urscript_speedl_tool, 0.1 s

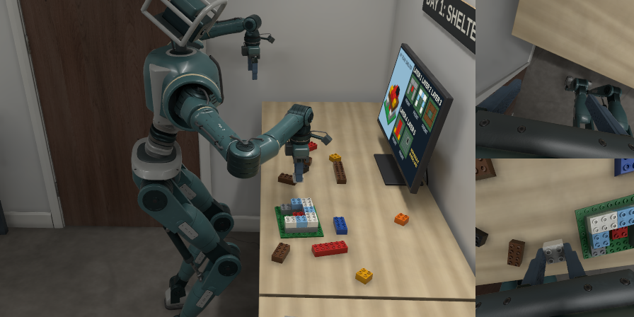R 187 846 1463, 1 100 0, 2 0 -100, 31. L 56 732 2143, 1 100 0, 13 0 -99, 110. Base. Camera 934, 0 47 88, 100 1 0

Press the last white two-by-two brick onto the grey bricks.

speedl(in_tool([-0.108, 0.195, -0.014, 0.00, 0.00, 0.00]), a=5) # right
rq_move(255) # right
speedl(in_tool([0.000, 0.000, 0.000, 0.00, 0.00, 0.00]), a=5) # left
rq_move(0) # left
set_base([0.000, 0.000, 0.00])
